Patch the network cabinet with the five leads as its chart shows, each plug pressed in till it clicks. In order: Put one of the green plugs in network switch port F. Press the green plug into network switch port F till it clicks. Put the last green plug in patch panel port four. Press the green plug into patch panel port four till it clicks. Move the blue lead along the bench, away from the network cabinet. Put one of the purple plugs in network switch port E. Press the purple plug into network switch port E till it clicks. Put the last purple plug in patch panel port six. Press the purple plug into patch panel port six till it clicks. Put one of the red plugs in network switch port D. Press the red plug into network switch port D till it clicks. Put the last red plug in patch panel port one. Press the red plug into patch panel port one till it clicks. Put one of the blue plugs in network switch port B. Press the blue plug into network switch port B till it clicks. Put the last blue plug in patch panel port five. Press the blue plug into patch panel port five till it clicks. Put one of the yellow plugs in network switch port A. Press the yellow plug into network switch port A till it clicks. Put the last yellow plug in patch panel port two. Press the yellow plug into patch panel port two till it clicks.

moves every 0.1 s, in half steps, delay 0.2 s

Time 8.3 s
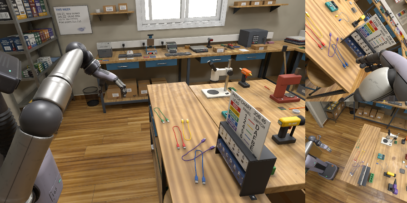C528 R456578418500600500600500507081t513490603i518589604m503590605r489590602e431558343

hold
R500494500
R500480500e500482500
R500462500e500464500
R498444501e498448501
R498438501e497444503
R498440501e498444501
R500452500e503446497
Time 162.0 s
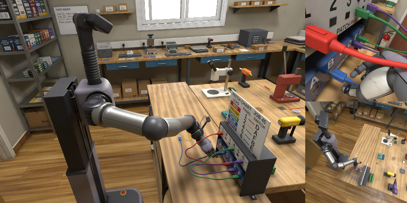C528 R570664418557582507512500401006t513526605i513553605m505536562r491534555e498599386

Rt500505500i501495500
Rt500505500i500495500
Ri500495500
Rt500503499i500496499
Rt501511496i502489496m500500498r500500499
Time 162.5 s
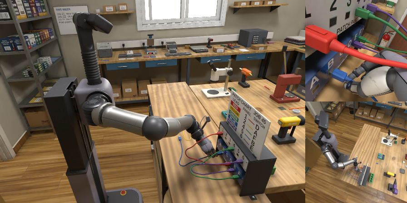C528 R570664418557582507512500401000t513531605i513547606m505536562r491534555e498599386

Rt501517494i503482493m500500497r500500497
Rt502520493i503482493
Rm500500497
R504498505t502522492i502482492m500500497r500500498
R508498505r500500498
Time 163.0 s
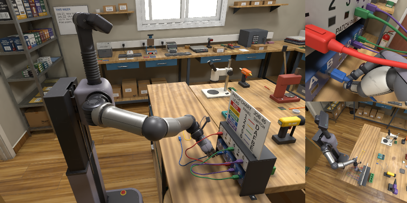C528 R569664418557582506511500401000t513531605i515543606m505536560r491534553e498599386

R511498507m500500497r500500498
R514498508r500500498
R516498509
R519498510m500500498r500501498
R519498510
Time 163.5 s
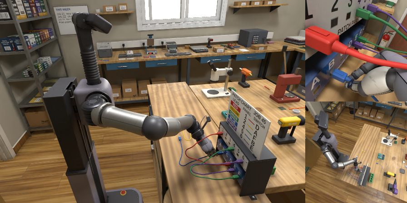C528 R570664418557582506511500401000t511533605i514544606m505536556r491534550e498599387

R519500512
R519500512t504520492m500501499r500501499
R521500511
R522500513
R525500514
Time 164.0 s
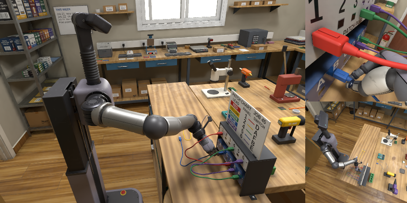C528 R572664419557582506511500401000t509534604i514545606m505537554r491535548e499600389

hold
hold
R524500513
hold
hold
R511500507t505515494i503482492r500501500
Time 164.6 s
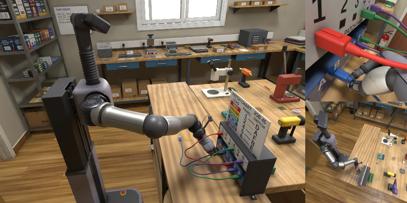C528 R572664419556582506510500401000t509535604i513546606m505537553r491535548e500600390

R500500500t504504498i501493497m500499503r500499503
R497500499t504491500i500506499m500499507r500498506
Rt503487501i499510499m500500507r500498507
R497496499t503487500i499512499m500500505
R492492496t501492501i499511500
R482484504500494500500t500497500i499504500m500500502
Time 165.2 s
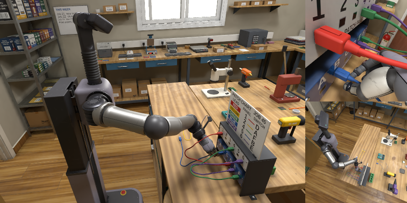C528 R572664419557582506512500401005t512527604i513552605m505537560r491534554e499599388

R474474516500484500500i500500501
R467478538500470500500
R463488556500456500500i500498500e487496475
R459506575500442500500
R457518584500432500500
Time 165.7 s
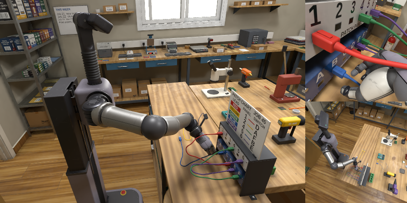C528 R568661422556582513522500402013t513521604i513558606m505537562r491534555e497597385

R452524588500426500500
R445524587500424500500
R434518580500424500500
R427514574500424500500
R425510564500424500500
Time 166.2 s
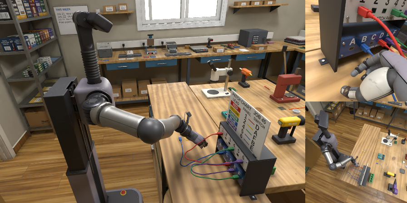C528 R558665440543582538566500425013t513521604i513557605m505537562r491534555e495597381

R427508557500424500500e471502462
R435508550500426500500e472504465
R442510545500430500500e480498475
R452514543501436502500e492494490
R460520541501446502500
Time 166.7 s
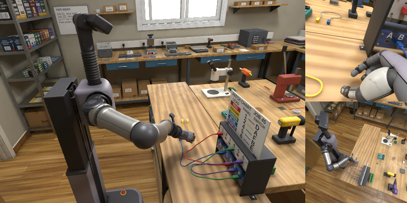C528 R543667453517582554596499471013t513521604i513557605m505537562r491534555e490597374

R470530535501458502500
R480532527500472500500
R487526517500484500500
hold
hold
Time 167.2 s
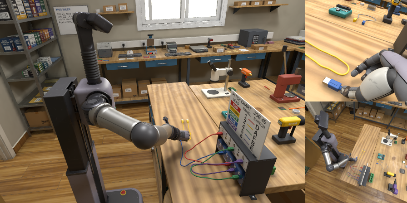C528 R535673460497582557600500504013t513521604i513557605m505537562r491534555e490598374

hold
hold
R499508513
R498516524
R498524529
R498524524
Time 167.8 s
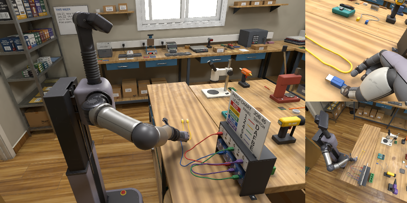C528 R535674461497582557600500506013t513521604i513557605m505537562r491534555e490599375

R497524516
R498522507
hold
hold
R499504503500500500500t499501500
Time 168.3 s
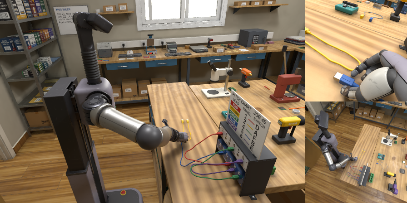C528 R534679465497582557600500506013t513521604i513557605m505537562r491534555e493603379

R499504503
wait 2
Rt499505500i500495500
hold
Rt499505500i500495500
Rt499505500i501494500
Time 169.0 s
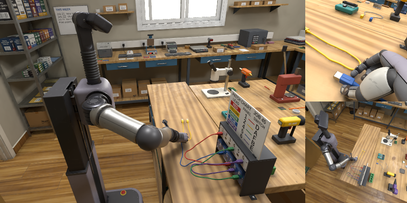C528 R534679465497582558600500506011t514523605i513556606m505537562r491534555e493604379

Rt499505500i501494500
Rt499506500i501493500
Rt499502499i500497499
Rt499509497i501490496m500500499r500500499
Rt500517493i502483492m500500497r500500498
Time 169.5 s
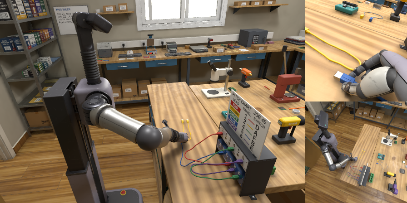C528 R534679465497582558600500506004t514527606i514551607m505537562r491534555e493604379

Rt501522491i504480491
Rm500500497r500500498
Rt501520492m500500497r500500498
Rr500500498
Rm500500497r500500498
hold
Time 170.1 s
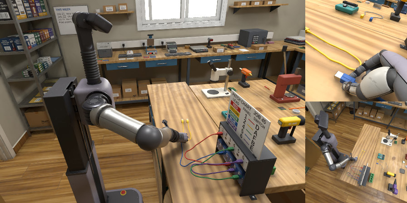C528 R534680466497582558600500506002t514528604i513549605m505537558r491534552e493604379

Rt500520492m500500498r500501498
R498500501m500500498r500501498
R499486498500502500500
R502464493500506500500m500500498r500501498
R506438483500512500500t501517494i503484494
R511420472500520500500t500511497i502490497m500501498r500501498
R516410462500530500500t500510497i501491497r500501499
R519404454498538501500t500509497
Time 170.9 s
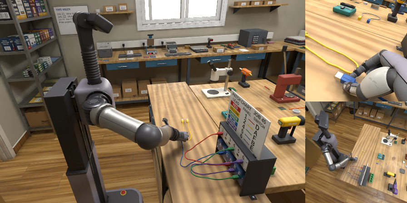C528 R535675464498582558600500503002t513528604i513549605m506537554r491535548e492601377

R524404449498544501500e467454468
R526404443498548501500t501511497i502489497
R527410441498550501500t501513496i502488496
R530412436498552501500t501515495i502486495
R533418433498552501500t502516494i503484493
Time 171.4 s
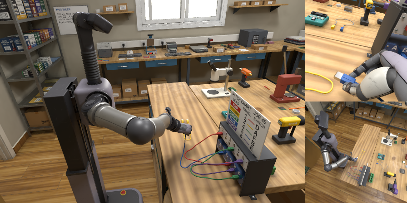C528 R540656454514582556597500476004t513528604i513550606m506538552r491536547e486590371

R535422427498554501500t502518493i503482492
R537430422498554501500t503520492i504480491
R540438419498554501500t502520492
R543450414498554501500t502517494i503483493
R543458409498554501500t501511496i502489496
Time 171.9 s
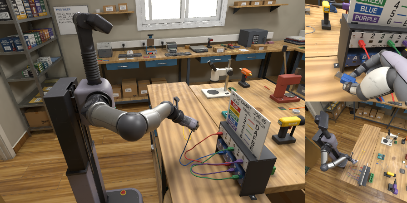C528 R547639439533583546581500441003t513529604i513549605m506538552r491536547e481583368

R544470405498554501500t501509497i502491497e497498497
R545478402498552501500e502504499
R544488400498550501500
R544498400498550501500
R542508401498548501500
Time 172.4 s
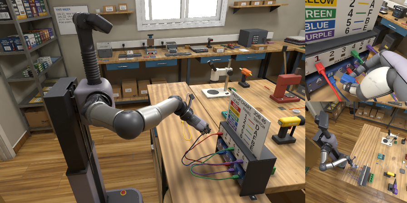C528 R557630418547583529552500415003t513528604i514550606m506538552r491536547e479581367

R543518408498544501500
R539532420498538501500
R534542436498530501500
R525546459500520500500
R516544475500512500500
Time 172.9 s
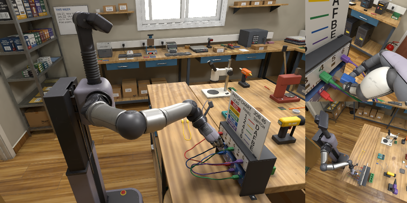C528 R567633397553584512521500402003t514528604i514550606m506538552r491536547e481582368

R509530490
hold
hold
hold
hold
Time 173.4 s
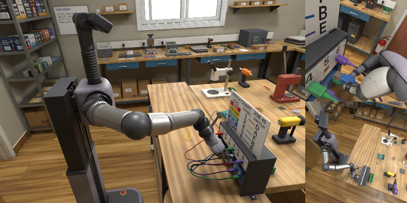C528 R571641391554584507512500401003t514528604i514550606m506538552r491536547e484584371

R505496502494504502500e508508510
R512496504491508505500e520504525
R517496506490510508500
R518494508490508508500
R515496507494506507500
R512498504
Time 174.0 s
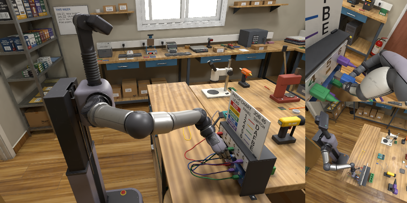C528 R572641391552585502508497400003t514528604i514550606m506538552r491536547e487585374

R510498505
R510498505
R510498505
R511498507t502510497i501491497
R514498508t503512497i501489496
